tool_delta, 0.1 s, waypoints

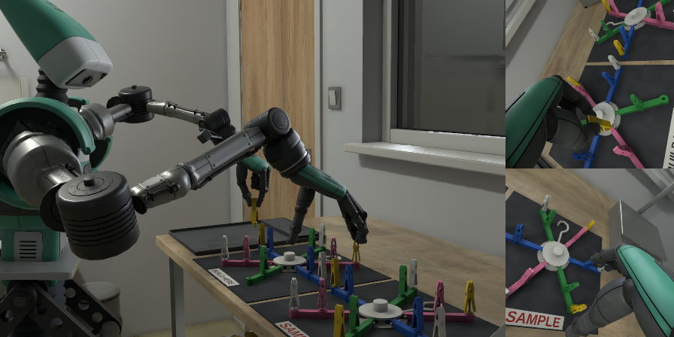R 122 254 1023, 0 100 0, 99 0 15, 96, tips 15 -12 123, 21 106 124, 4 106 125, -13 107 122, -28 104 102. L 0 266 1436, 2 100 0, -93 2 36, 0, tips 15 -37 124, 16 -57 125, 7 -45 63, -10 -42 56, -22 -41 51. Base. Camera 441, 0 13 99, 100 2 0

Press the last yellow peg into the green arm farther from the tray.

R500500500500500500500 L581480503501501516500t504471486i506529485m500500500r501501501l500500500 B501500500
